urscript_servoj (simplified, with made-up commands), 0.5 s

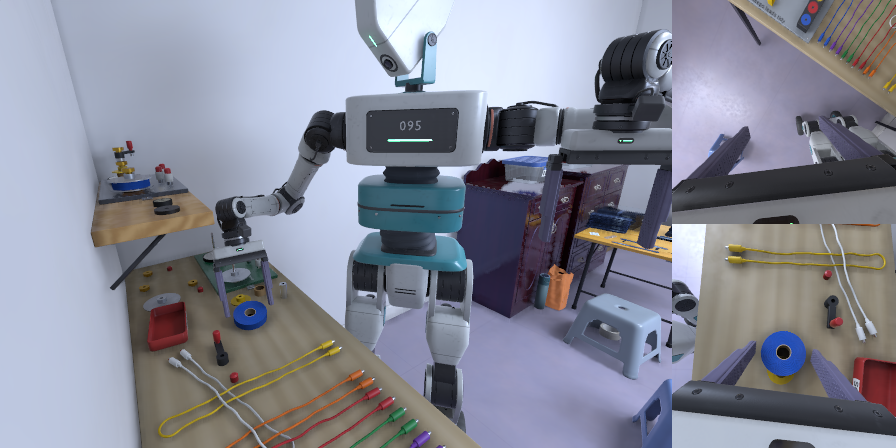R joints -31 32 30 123 56 -88 135, 291 -386 47, 25 23 -94, 68 -74 0, 102. L joints 99 72 -79 123 -76 105 -127, 349 311 318, 0 0 -100, 0 -100 0, 128. Torso joints 389. Base. Camera 935 51 515, -91 -27 -32, -28 96 -3
right: servoj([-0.5448, 0.5590, 0.5168, 2.1433, 0.9790, -1.5343, 2.3534])
right: rq_move(51)
left: servoj([1.7306, 1.2622, -1.3752, 2.1537, -1.3327, 1.8314, -2.2132])
left: rq_move(0)
set_torso([0.389])
set_base([0.000, 0.000, 0.0000])

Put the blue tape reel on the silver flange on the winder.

right: servoj([-0.5329, 0.5469, 0.4735, 2.1015, 0.9482, -1.4934, 2.3201])
right: rq_move(93)
set_base([0.000, 0.000, -0.0003])
